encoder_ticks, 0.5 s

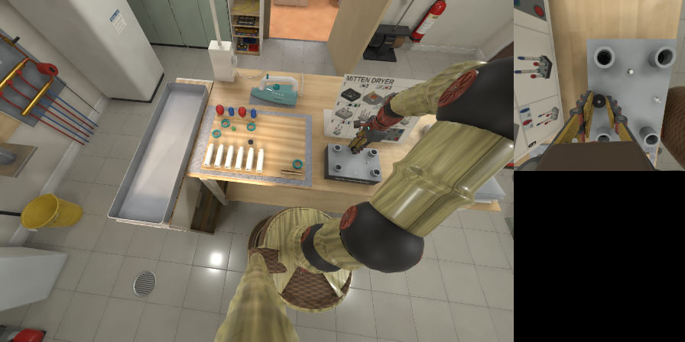R joints 30 7 31 99 0 43 63, 476 -252 81, 0 0 -100, -100 4 0, 25. Torso joints 214. Base. Camera 31 193 795, 38 2 -92, 6 -100 0
2384,2128,2398,3174,2046,2538,2764,25,214,0,0,2048

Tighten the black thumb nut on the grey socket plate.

2384,2132,2400,3172,2052,2534,2909,0,213,0,0,2048
